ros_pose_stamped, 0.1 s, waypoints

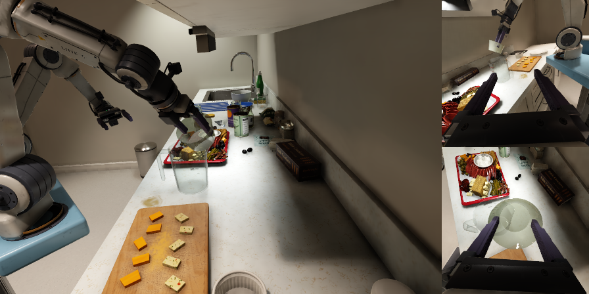R 667 -326 1131, 63 23 -74, 34 -94 1, 70. L 608 77 1101, -14 -99 -7, -98 14 -12, 80. Camera 296 -838 1336, 61 69 -38, 72 -69 -8
right_pose: {position: {x: 0.6670, y: -0.3257, z: 1.1308}, orientation: {x: -0.918, y: -0.164, z: -0.355, w: 0.060}}
right_gripper: {position: 0.0696}
left_pose: {position: {x: 0.6076, y: 0.0775, z: 1.1014}, orientation: {x: 0.446, y: -0.580, z: 0.479, w: 0.486}}
left_gripper: {position: 0.0800}

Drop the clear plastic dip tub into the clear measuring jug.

right_pose: {position: {x: 0.6796, y: -0.2689, z: 1.1208}, orientation: {x: -0.957, y: -0.210, z: -0.194, w: 0.039}}
right_gripper: {position: 0.0800}
left_pose: {position: {x: 0.6076, y: 0.0775, z: 1.1009}, orientation: {x: 0.446, y: -0.580, z: 0.479, w: 0.486}}
